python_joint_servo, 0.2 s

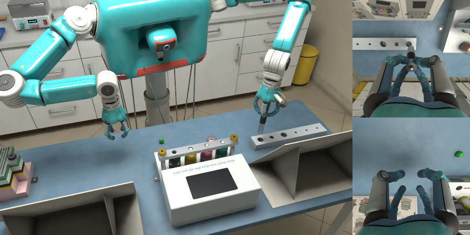R joints 41 62 -61 138 64 -91 43, 277 -247 131, 0 0 -100, 80 59 0, 38, tips 0 -26 123, 26 0 123, 0 26 123, -26 0 123. L joints 103 58 -123 105 -76 49 2, 445 274 175, 1 0 -100, 60 -80 0, 15, tips 0 14 121, 14 0 121, 0 -14 120, -14 0 120. Torso joints 586. Base. Camera 1054 -320 838, -71 28 -65, 39 92 -2
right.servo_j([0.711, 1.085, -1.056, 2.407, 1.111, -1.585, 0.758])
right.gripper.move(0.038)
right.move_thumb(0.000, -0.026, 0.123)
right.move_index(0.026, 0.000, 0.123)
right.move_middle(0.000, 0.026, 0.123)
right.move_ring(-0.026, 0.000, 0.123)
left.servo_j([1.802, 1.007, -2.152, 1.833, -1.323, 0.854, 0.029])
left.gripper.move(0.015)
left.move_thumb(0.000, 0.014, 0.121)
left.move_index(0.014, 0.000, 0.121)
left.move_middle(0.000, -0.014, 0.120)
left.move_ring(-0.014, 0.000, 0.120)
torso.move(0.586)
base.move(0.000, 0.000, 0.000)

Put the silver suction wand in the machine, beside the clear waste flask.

right.servo_j([0.710, 1.084, -1.057, 2.406, 1.111, -1.584, 0.757])
right.gripper.move(0.039)
left.servo_j([1.865, 0.962, -2.138, 1.859, -1.280, 0.879, 0.086])
left.gripper.move(0.000)
left.move_thumb(0.000, -0.012, 0.101)
left.move_index(-0.022, 0.000, 0.088)
left.move_middle(0.000, 0.022, 0.089)
left.move_ring(0.022, 0.000, 0.090)
